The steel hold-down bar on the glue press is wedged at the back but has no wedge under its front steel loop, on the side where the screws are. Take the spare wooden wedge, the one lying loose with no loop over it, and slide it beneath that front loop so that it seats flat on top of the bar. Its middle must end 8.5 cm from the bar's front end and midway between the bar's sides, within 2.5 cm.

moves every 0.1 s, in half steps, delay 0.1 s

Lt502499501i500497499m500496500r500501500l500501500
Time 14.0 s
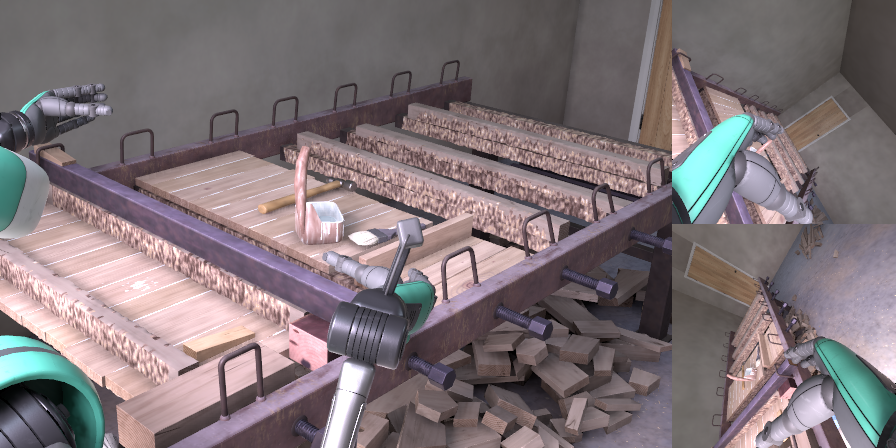C523 R517612482461506592586537535096t515488623i521606624m504606625r487607622l472604602e486671389 L410593592594494533533502406096t515512623i521394624m504394625r487393622l472396602e355680543

Lt499490501i501493497m500486496r500509502l500509505
Lt498480503m500486496r499515503l497512506
Lt497467502i501494497m500488496r496515502l496513505
Lt499468500i501494497m500493498r496515501l497513505
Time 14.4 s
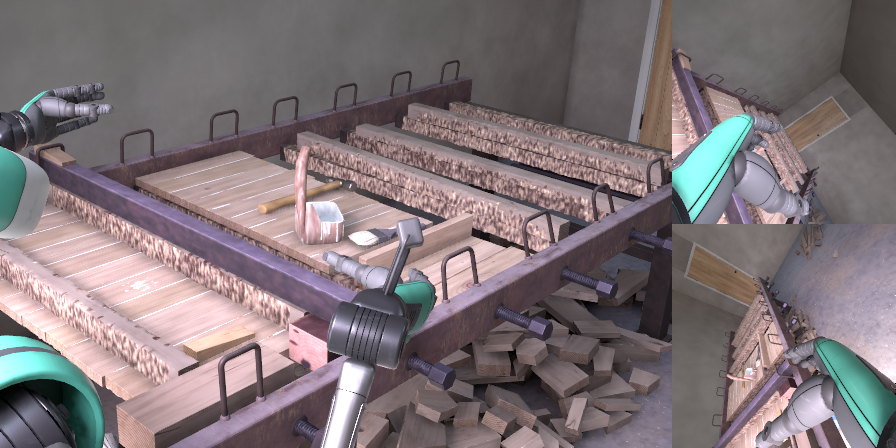C523 R517612482461506592586537535096t515488623i521606624m504606625r487607622l472604602e486671389 L410593592594494533533502406093t514492626i522390623m504379622r486407624l469408608e355680543

Lt502468497m500495499r498515500l498513504
Lt504472494i501494497m500496499r501514499l499513503
Lt504476494i501494497m500496499r502514498l500513502
Lr502514498l502513501
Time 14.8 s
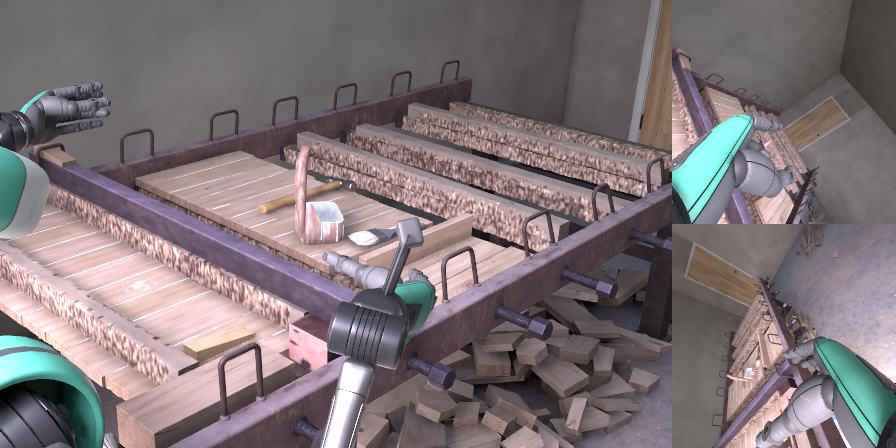C523 R517612482461506592586538535096t515488623i521606624m504606625r487607622l472604602e486671389 L410593592594494533533502406060t517455621i523387621m504373620r485425623l468425613e355680543

Li500494497r502513497l503512500
Li500494497r502513496l504512499
Li500494497r502513495l505511498
Li501494496r501512495l505511498
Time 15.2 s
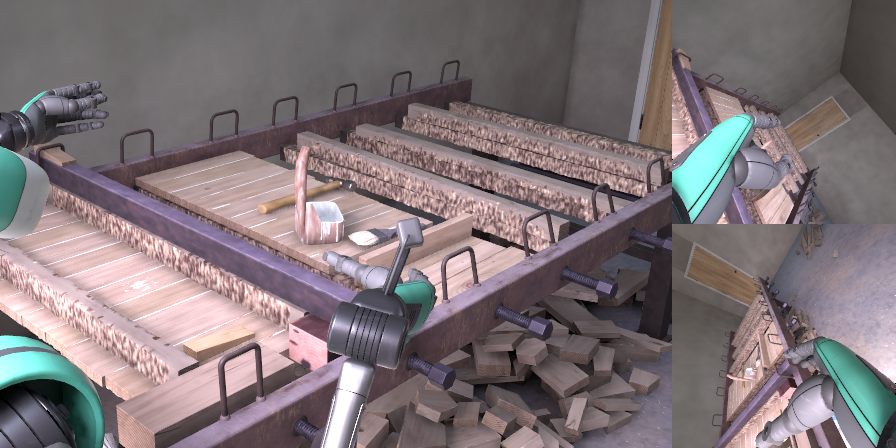C523 R517612482461506592586538535096t515488623i521606624m504606625r487607622l472604602e486671389 L410593592594494533533502406056t518448619i523381618m504372620r487442619l472441612e355680543

Li501494496r501512494l505511497
L504508501507506504500r502511493l504511496
L507522504518514509500i500494496r502511493l503507497
L511532507526518513500i500495496r501510492l502505497
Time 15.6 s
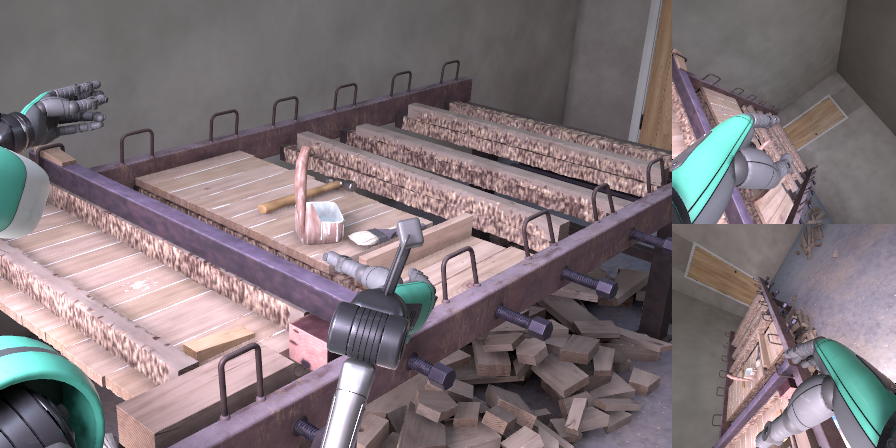C523 R518612482461506592586538535096t515488623i521606624m504606625r487607622l472604602e486671389 L411595592596495528528508404058t518447619i524377616m504372620r489457611l478454608e352682541

L512534509529520516500i500495497r501510492l502504497
L513534507529522516500r501509491
L513534507529522516500r501508491l502503497
L515534506529522514500i500500499r501507491l502503497
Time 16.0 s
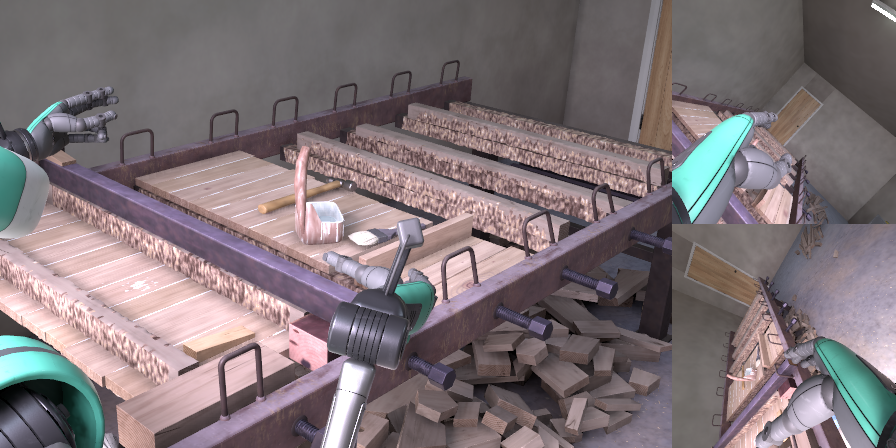C523 R518612482460506592586538535096t515488623i521606624m504606625r487607622l472604602e486671389 L414602593599502513511530405060t518447619i524373613m504372620r491469600l479459604e342686536

L515532506529522514500i500501500r501505492l502503497
L515534506527522515500r501503494l502503497
L513532507527522515500i500500501r500501495l502502497
L513532507529522516500r500500496l502502497
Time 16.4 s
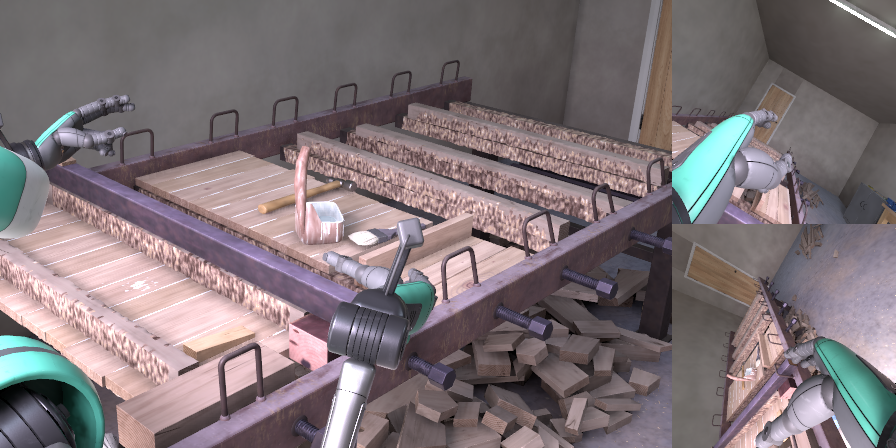C523 R518612482460506592586538535096t515488623i521606624m504606625r487607622l472604602e486671389 L418610594599512498492549413060t518447619i524374613m504372620r492474591l479463601e332684535

L514532508529520514500r500500496l502502497
L517532506529520514500r500500496l503502497e493488511
L517532505527522515500r500499496l503502496e509492513
L517532505529522516500i500499499r500499496e516492517
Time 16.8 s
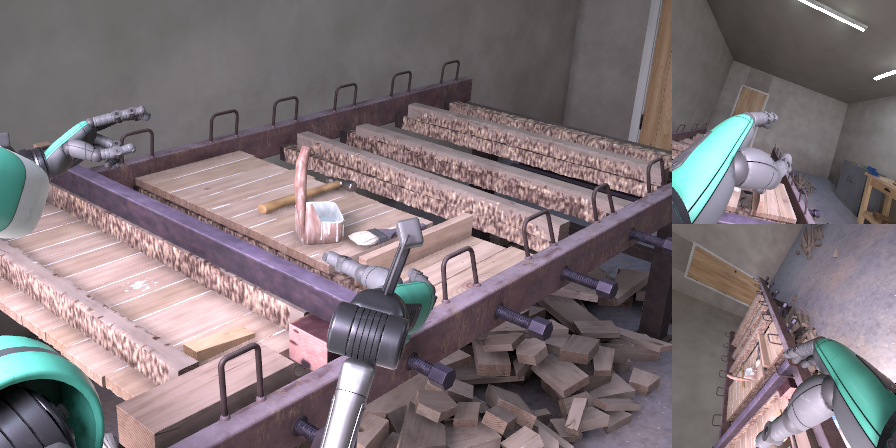C523 R517612482461506592586538535096t515488623i521606624m504606625r487607622l472604602e486671389 L421617595596523487474564427059t518447619i524374614m504372620r491474585l480465597e329681537

L517532505529522516500r500499496l503501497
L517532505529522516500r500499496l502501496
L515532504529522516500r500499496l502501496
L517532505529522516500r500499496l502502496
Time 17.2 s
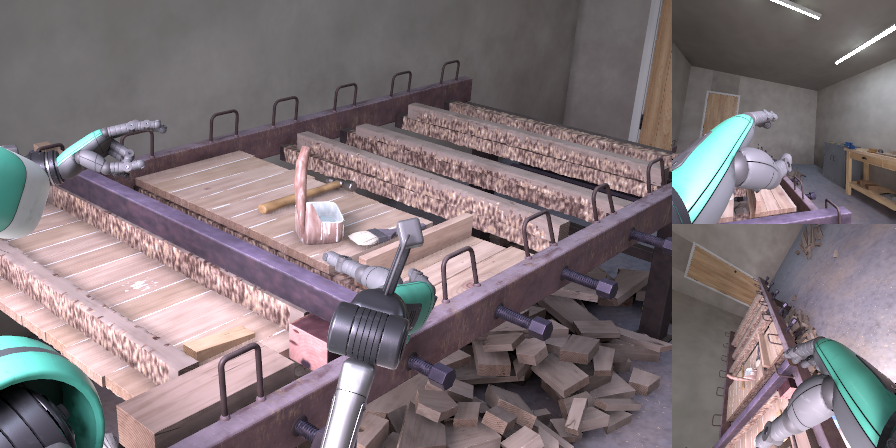C523 R517612482461506592586538535096t515488623i521606624m504606625r487607622l472604602e486671389 L424624596590537478457573447060t518447619i524373613m504372620r492472579l481467592e333679541

L518532503529522516500r500499496l502502496
L518530503529522516500r500498497l502501496
L517532505529522516500r499498497l502501496
L517532505529522516500r499498497l502501496
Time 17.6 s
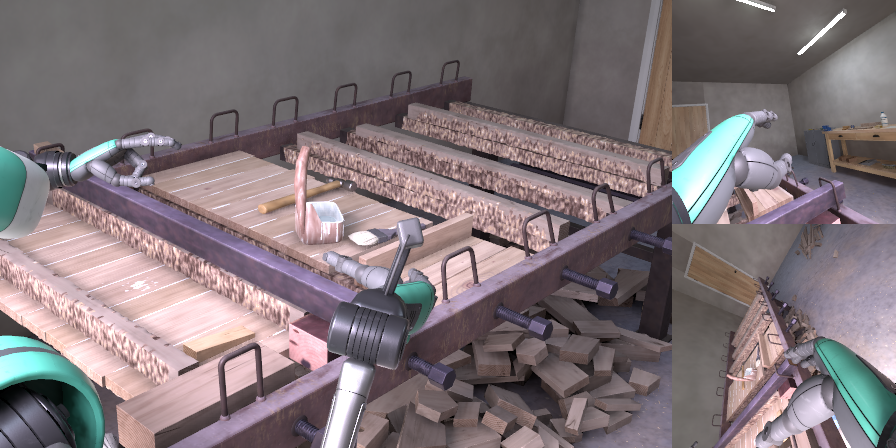C523 R517612482461506592586538535096t515488623i521606624m504606625r487607622l472604602e486671389 L427631596581552473442576471060t518447619i524373613m504372620r491470574l481469588e338675547

L518532503529520516500r499498497l502501496
L518530503529520516500l502500496
L518530503529522516500l502500496
L518532503529522516500l502500496
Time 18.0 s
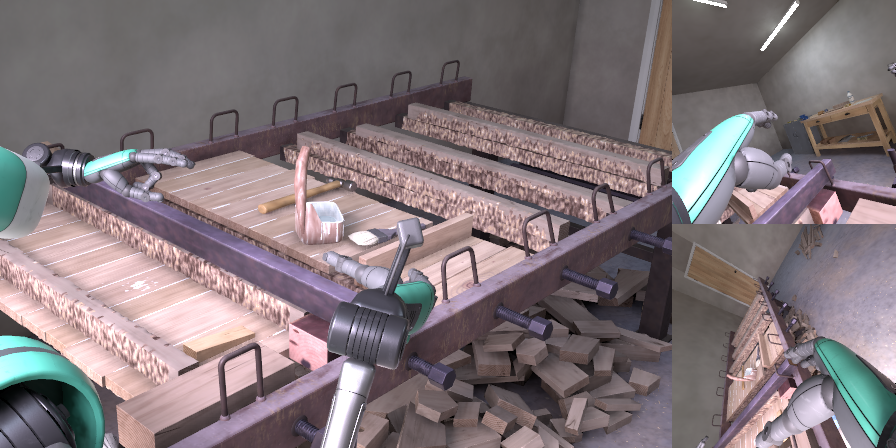C523 R517612482461506592586538535096t515488623i521606624m504606625r487607622l472604602e486671389 L430638597572564474433573493060t518447619i524373613m504372620r491468571l482470584e342671550

L518532503529522516500l502500496
L516532502527522515500l502500496
L516530500528522513500l502500496
L516530500529522514500l502500496
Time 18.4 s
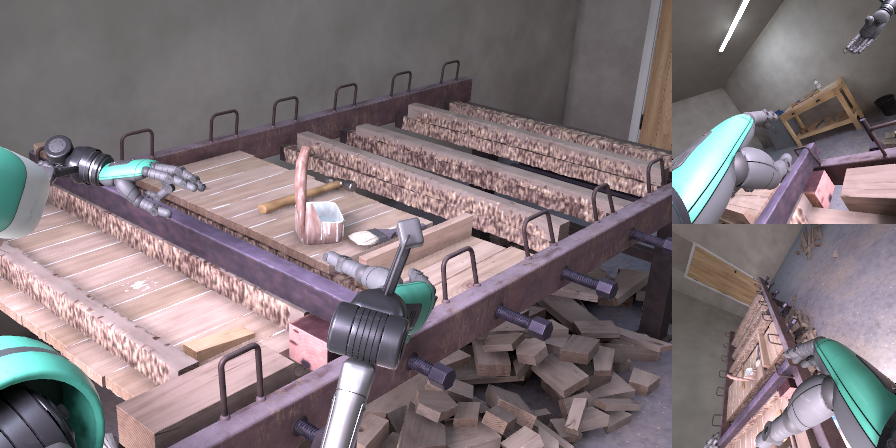C523 R518612482461506592586538535096t515488623i521606624m504606625r487607622l472604602e486671389 L433646598560577478426563522060t518447619i524373613m504372620r491468571l482470579e349664555

L518530501529522516500l501500496
L516530502529520516500l501500496
L514530502529520516500l501500496
L512528501529522516500l502499496
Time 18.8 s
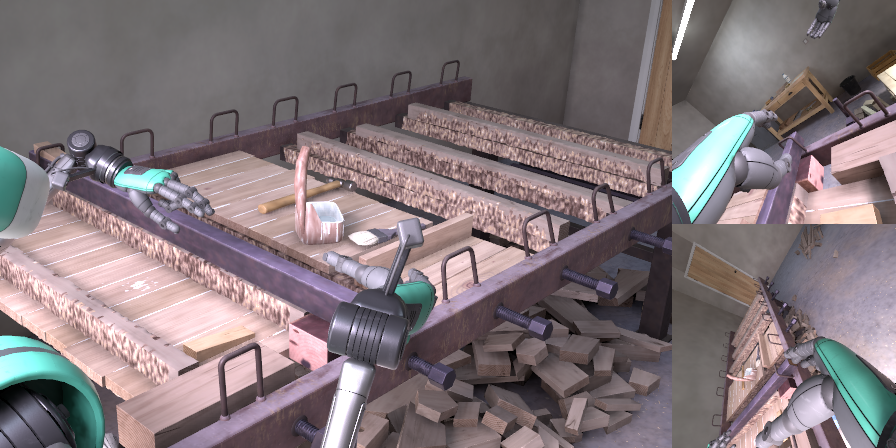C523 R518612482461506592586538535096t515488623i521606624m504606625r487607622l472604602e486671389 L436652598550586486425551542060t518447619i524373613m504372620r491468571l481470576e353660557

L512526503529522516500l502499496
L512526503529522516500l502499496
L510526503529522516500l501499496
L506518502522516512500
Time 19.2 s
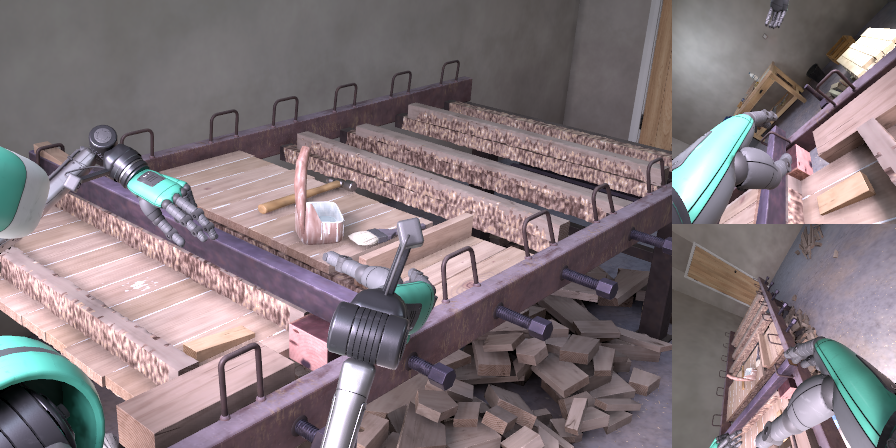C523 R518612482461506592586538535096t515488623i521606624m504606625r487607622l472604602e486671389 L438659600537593499429529565060t518447619i524373613m504372620r491468571l481469571e359654559

L502508501l501499496
R498498499
Ll501498497
hold
R500504500 L500504500
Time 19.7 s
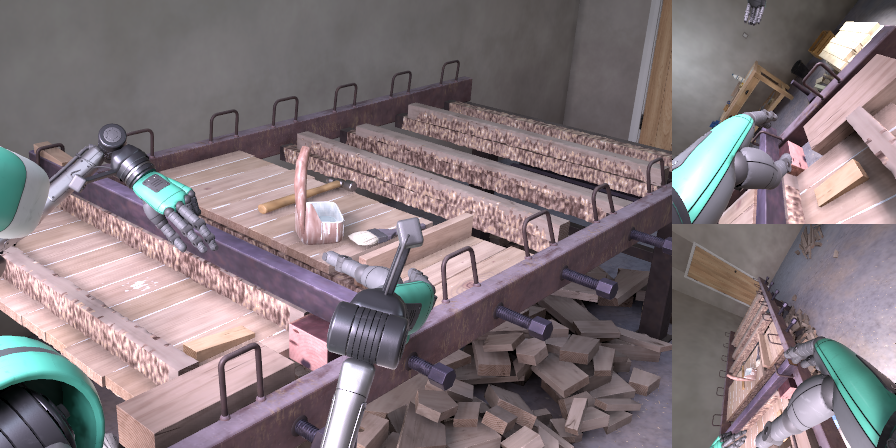C523 R517612482460506592586538535096t515488623i521606624m504606625r487607622l472604602e486671389 L438660600535594502431524568060t518447619i524373613m504372620r491468571l480468567e360653559

R502516501e502506486 L502518501e504522501
R503532503e506516479 L501534502e509546504
R503548503499500502500e507532479 L501550502e511566507
R505554503499500502500e505544487 L501554502e508570508
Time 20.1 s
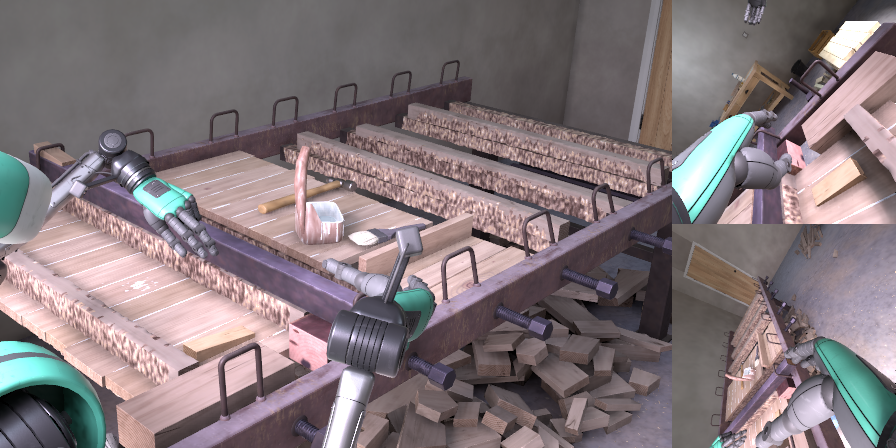C523 R518616482460506592586538535096t515488623i521606624m504606625r487607622l472604602e486672386 L438664600535594502431524568060t518447619i524373613m504372620r491468571l480467566e361657560

R502556501e504548493 L502556501499500502500e506570508
R500552500500500500500e505550497 L500552500e506568510
R500546500e508548500 L498546499e506566510
R500542500500500500500e510546503 L498544499e503564511
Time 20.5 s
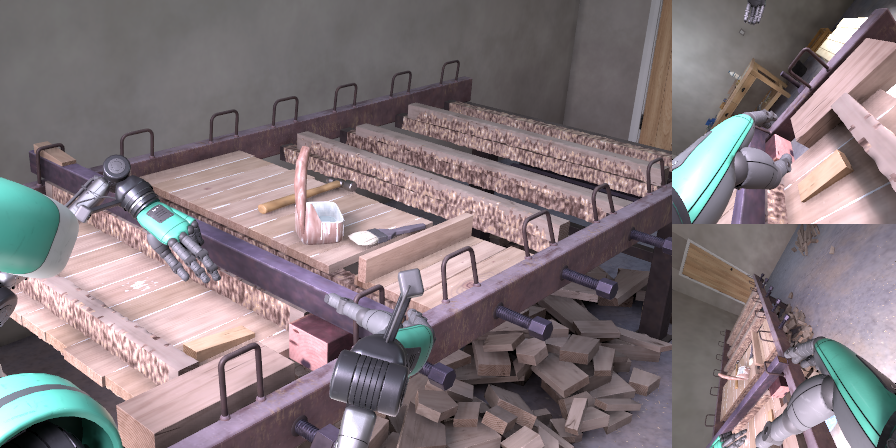C523 R518629483461506592586539534096t515488623i521606624m504606625r487607622l472604602e487685384 L439677600534594501431524568060t518447619i524373613m504372620r491468571l480467566e362675562

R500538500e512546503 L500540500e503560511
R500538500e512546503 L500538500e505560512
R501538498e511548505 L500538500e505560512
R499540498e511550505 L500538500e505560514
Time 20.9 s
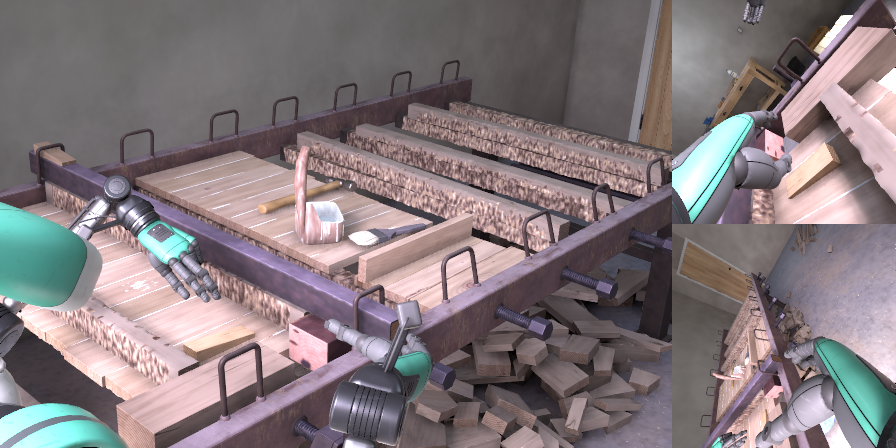C523 R519638483461506592586539534096t515488623i521606624m504606625r487607622l472604602e489694385 L439686600534594502431524568060t518447619i524373613m504372620r491468571l480467566e363688564

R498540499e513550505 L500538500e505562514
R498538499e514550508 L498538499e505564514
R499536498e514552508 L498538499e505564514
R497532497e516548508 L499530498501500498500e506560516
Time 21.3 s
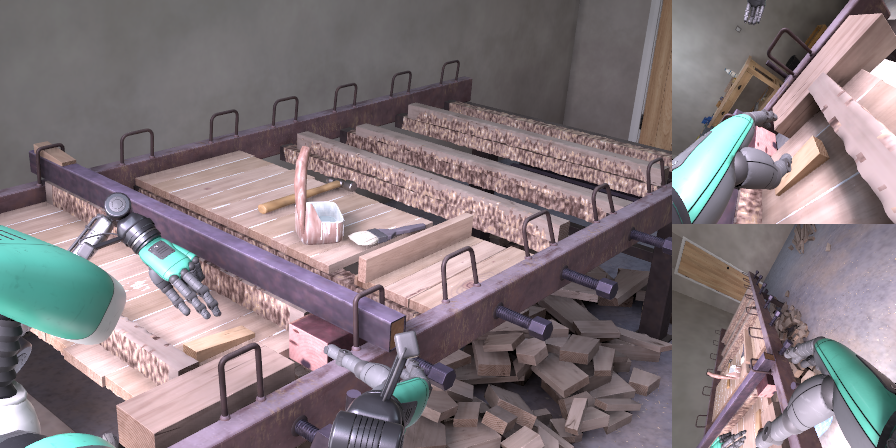C523 R518646483461506592586539534096t515488623i521606624m504606625r487607622l472604602e492705386 L439695600534594501431524568060t518447619i524373613m504372620r491468571l480467566e364701567

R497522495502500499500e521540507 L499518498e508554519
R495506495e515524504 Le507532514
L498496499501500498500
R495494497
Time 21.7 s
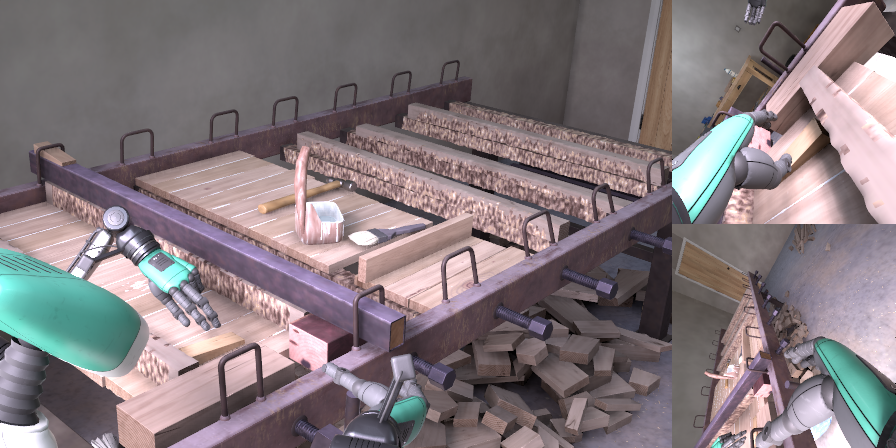C523 R518650482461506592586538534096t515488623i521606624m504606625r487607622l472604602e495710387 L439698600534594502431524568060t518447619i524373613m504372620r491468571l480467566e365708570

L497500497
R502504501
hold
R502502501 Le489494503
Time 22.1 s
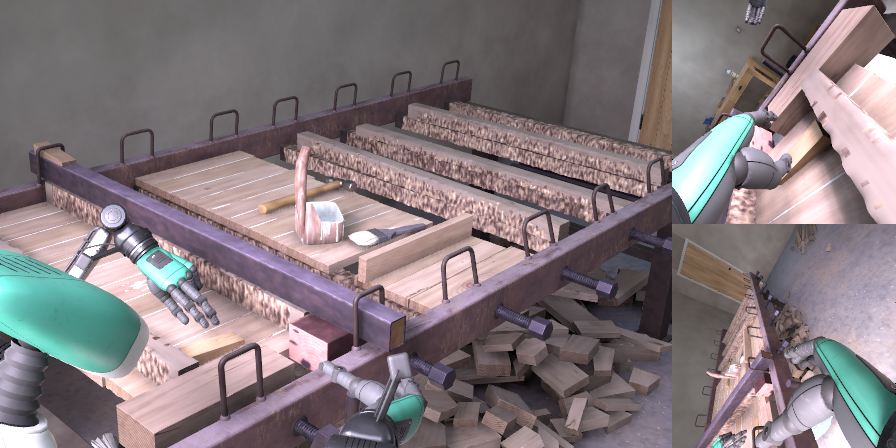C523 R517649482461506592586538534096t515488623i521606624m504606625r487607622l472604602e495710387 L438697600535594502431524568060t518447619i524373613m504372620r491468571l480467566e365708569

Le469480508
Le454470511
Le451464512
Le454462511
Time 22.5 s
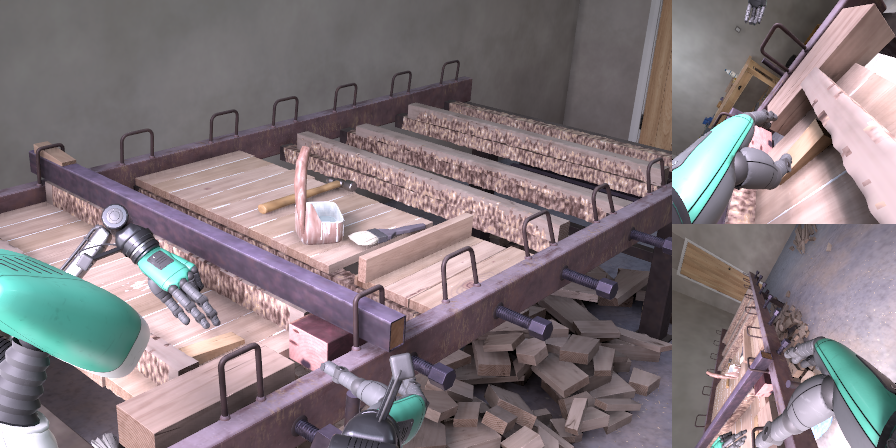C523 R517649482461506592586538535096t515488623i521606624m504606625r487607622l472604602e495710387 L438697600535594502431524568060t518447619i524373613m504372620r491468571l480467567e360705571

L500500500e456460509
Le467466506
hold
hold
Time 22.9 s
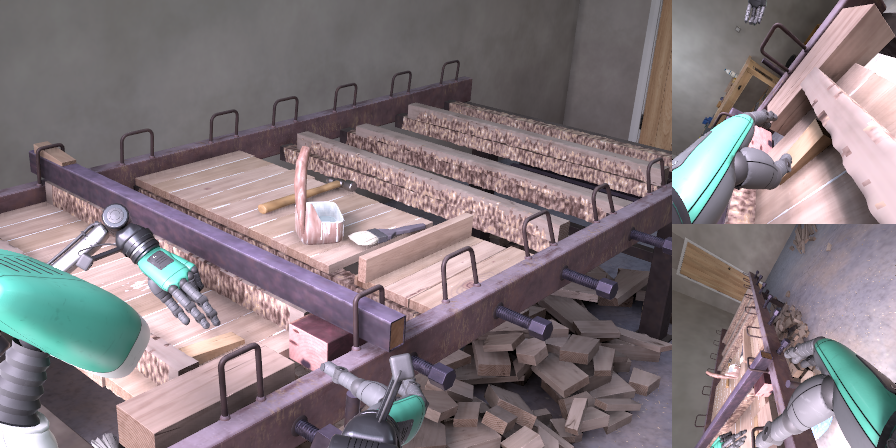C523 R517650482461506592586538534096t515488623i521606624m504606625r487607622l472604602e495710387 L438697600535594502431524568060t518447619i524373613m504372620r491468571l480467567e351696573

hold
L493516480497502505500
L485532461492502508500
L485544463492502508500
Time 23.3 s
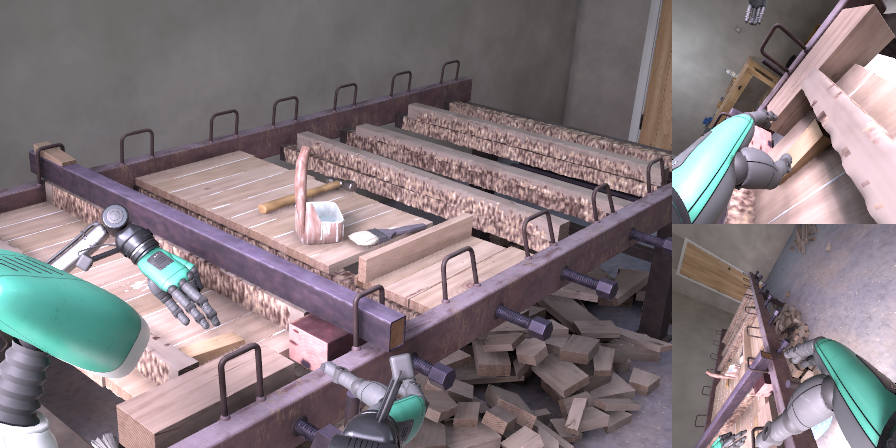C523 R518650482461506592586538534096t515488623i521606624m504606625r487607622l472604602e495710387 L437699597533595500431524568060t518447619i524373613m504372620r491468571l480467567e348698572

L490548477495500505500
L495546488
L497538495
L498522499
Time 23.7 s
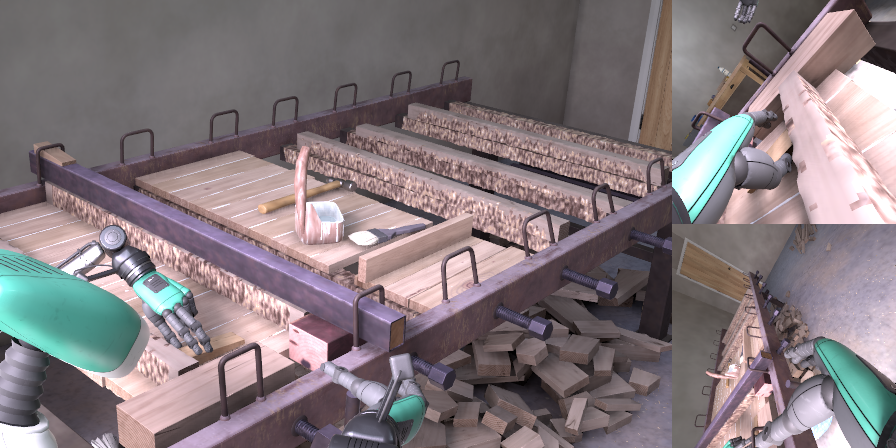C523 R518650482461506592586538534096t515488623i521606624m504606625r487607622l472604602e495710387 L436709593530595497430524567060t518447619i524373613m504372620r491468571l480467567e344701570

hold
Lt501502501
L502504501t501504502
Lt501501501i499506504m500509504
Lt499500500m500514505
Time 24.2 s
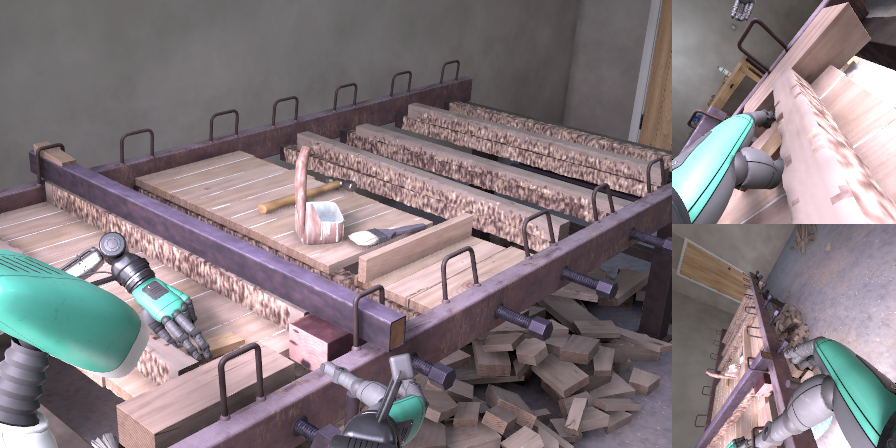C523 R517650482461506592586538534096t515488623i521606624m504606625r487607622l472604602e495710387 L435710593530595497430524567058t518446618i524373613m504372620r491468571l480467567e344701569

Li499513507m500514505
Lt499497498i500513506m500515504
Lt501497498i500514506m500515503
Lt503497498i499514505m500515503
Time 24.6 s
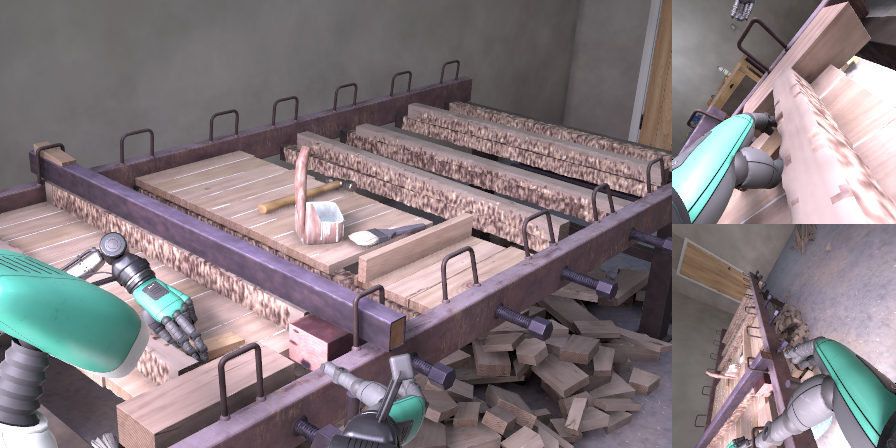C523 R517650482461506592586538534096t515488623i521606624m504606625r487607622l472604602e495710387 L435710593530595497430524567040t517444617i523387620m504391626r491468571l480467567e344701569

Lt505496496i499514504m499515501
Lt505495496i499514504m499515501
Li500514504m499515501
Lt504488493i500514503m500515500
